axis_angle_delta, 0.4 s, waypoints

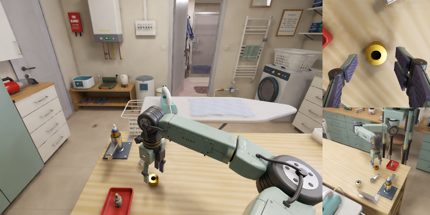R 650 41 56, 1 1 -100, 78 -63 0, 62. Camera 247 2 547, 89 2 -45, 2 -100 0

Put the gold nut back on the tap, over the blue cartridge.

position: 0.0 0.0 -3.6; rotation: 0.07 1.00 0.03 0.2
